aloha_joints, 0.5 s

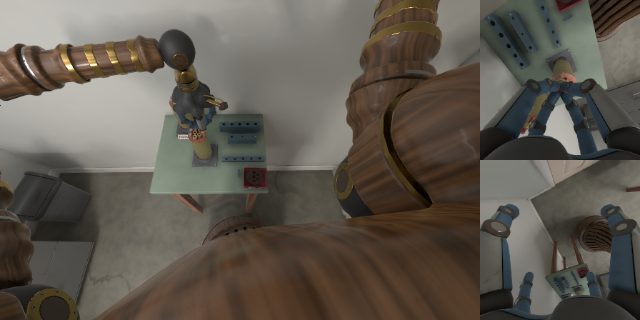R joints 30 107 84 116 72 87 -57, 108 -751 427, 0 0 -100, 0 100 0, 195, tips 0 -110 179, 109 0 179, 0 109 179, -109 0 179. L joints 22 91 -94 116 -91 86 -88, 532 -42 270, 0 0 -100, -100 1 0, 8, tips 0 14 178, 14 0 178, 0 -14 178, -14 1 179. Torso joints 464. Base. Camera 94 -26 827, 39 -16 -91, -37 -93 0
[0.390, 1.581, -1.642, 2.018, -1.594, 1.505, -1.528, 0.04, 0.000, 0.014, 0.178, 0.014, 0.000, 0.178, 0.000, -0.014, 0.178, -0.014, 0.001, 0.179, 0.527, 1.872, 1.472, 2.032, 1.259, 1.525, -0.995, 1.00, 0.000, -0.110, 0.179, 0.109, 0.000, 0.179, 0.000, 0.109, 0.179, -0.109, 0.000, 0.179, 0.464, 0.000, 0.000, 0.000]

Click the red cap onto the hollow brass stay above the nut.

[0.390, 1.574, -1.653, 2.017, -1.605, 1.498, -1.528, 0.00, 0.001, 0.002, 0.172, -0.005, -0.001, 0.167, -0.001, 0.003, 0.169, 0.004, 0.002, 0.168, 0.526, 1.872, 1.472, 2.032, 1.259, 1.525, -0.995, 1.00, 0.000, -0.110, 0.179, 0.109, 0.000, 0.179, 0.000, 0.109, 0.179, -0.109, 0.000, 0.179, 0.464, 0.000, 0.000, 0.000]
